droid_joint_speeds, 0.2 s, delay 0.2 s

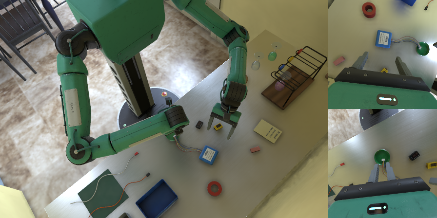R joints 60 34 -71 107 -100 100 -96, 485 -116 103, -23 4 -97, 24 97 -2, 22. L joints 50 25 -55 94 -116 76 -18, 627 22 99, 16 -49 -86, -95 -32 1, 83. Torso joints 768. Camera 865 -349 1107, -43 23 -87, 64 76 -11

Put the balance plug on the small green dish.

[0.01, 0.00, 0.01, 0.00, 0.01, 0.01, 0.00, 0.80, 0.00, 0.00, 0.00, 0.00, 0.00, 0.00, 0.00, 0.25, 0.000]
